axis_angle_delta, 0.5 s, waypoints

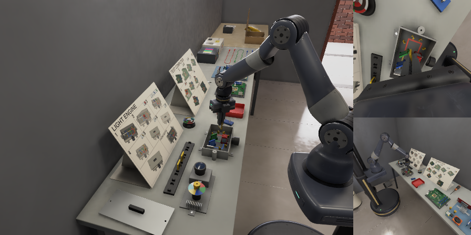R 426 -318 102, 1 0 -100, -90 -43 -1, 4. Base. Camera 508 721 771, 11 -84 -53, -99 -11 -2

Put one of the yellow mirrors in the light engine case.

position: -3.5 -1.9 -4.0; rotation: -0.05 0.05 1.00 8.8; gripper: 0.0
base: 0.0 0.0 0.0
